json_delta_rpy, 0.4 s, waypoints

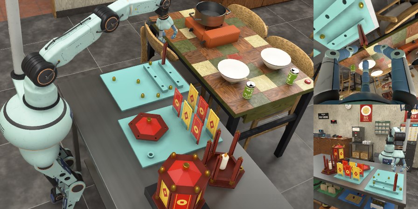R 735 173 1045, 26 5 -96, 83 50 25, 45, tips 0 -30 147, 26 15 147, -27 15 146. Base. Camera -206 -1310 2186, 38 61 -69, 88 -46 8

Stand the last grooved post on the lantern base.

{"arm": {"position": {"x": -1.2, "y": 0.8, "z": -3.8}, "rotation": {"roll": 0.0, "pitch": 0.1, "yaw": 0.1}, "grip": 0.31, "thumb": {"thumb_x": 0.0, "thumb_y": 0.1, "thumb_z": 0.0}, "index": {"index_x": -0.2, "index_y": 0.0, "index_z": 0.0}, "middle": {"middle_x": 0.1, "middle_y": -0.2, "middle_z": 0.1}}, "base": {"forward": 0.0, "left": 0.1, "turn_left": 0.0}}
